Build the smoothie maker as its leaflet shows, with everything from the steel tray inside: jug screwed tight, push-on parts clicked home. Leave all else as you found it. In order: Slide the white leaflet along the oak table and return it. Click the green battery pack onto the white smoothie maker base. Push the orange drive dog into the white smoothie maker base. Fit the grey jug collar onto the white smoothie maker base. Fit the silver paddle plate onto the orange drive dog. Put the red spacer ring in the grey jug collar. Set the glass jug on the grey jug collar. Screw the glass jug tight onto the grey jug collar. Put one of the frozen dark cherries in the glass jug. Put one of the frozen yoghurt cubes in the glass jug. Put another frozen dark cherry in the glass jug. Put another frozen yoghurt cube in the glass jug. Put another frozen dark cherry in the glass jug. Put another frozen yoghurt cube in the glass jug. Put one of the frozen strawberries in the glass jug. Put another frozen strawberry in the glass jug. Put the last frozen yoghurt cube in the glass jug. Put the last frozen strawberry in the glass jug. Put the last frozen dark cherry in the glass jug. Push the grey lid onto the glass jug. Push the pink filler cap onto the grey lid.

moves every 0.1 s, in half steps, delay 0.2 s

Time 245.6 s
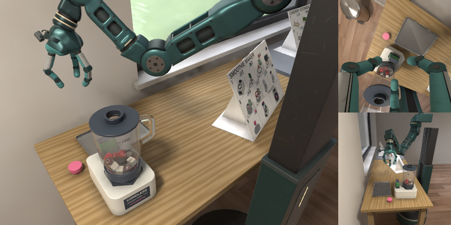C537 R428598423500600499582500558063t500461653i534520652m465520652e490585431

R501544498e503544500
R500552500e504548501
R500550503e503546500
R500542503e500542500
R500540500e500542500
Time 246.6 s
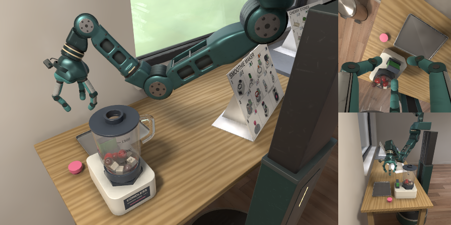C537 R428620423500600499582500558063t500461653i534520652m465520652e491605431

R500536500e500538500
R500538500e500540500
R500542500e500542500
R500540500e500540500
R500536500e497538500
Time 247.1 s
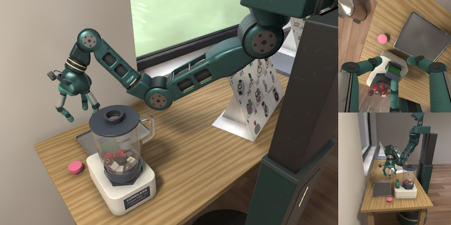C537 R428630423500600499582500558063t500461653i534520652m465520652e491616431

R500526500e494534501
R500514500
hold
hold
hold
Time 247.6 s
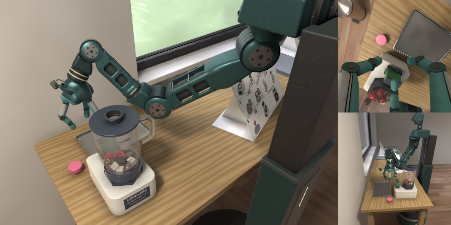C537 R428637423500600499582500558063t500461653i534520652m465520652e490625431

hold
R493514499500492500500
R482532496500482500500t500498500i502501500m499501500
R471558492500468497500
R459578488498456499500
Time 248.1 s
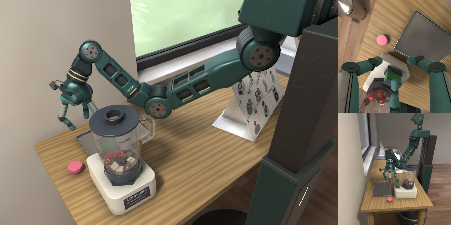C537 R427639423500600499579500561063t500461653i534520652m465520652e490624431

R452592483499450502500
R452596480500448503500
R461592472500454503500
R472582468499464504500
R483562469499476504500
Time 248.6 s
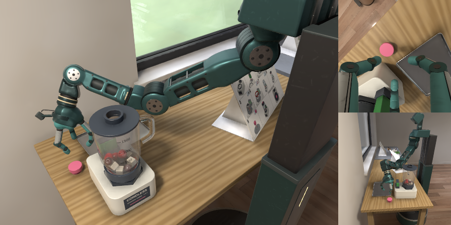C537 R417658420502600500552499585066t500459653i536521652m464521652e488621431

R491540475500486503500
R497518485500494503500
hold
hold
hold
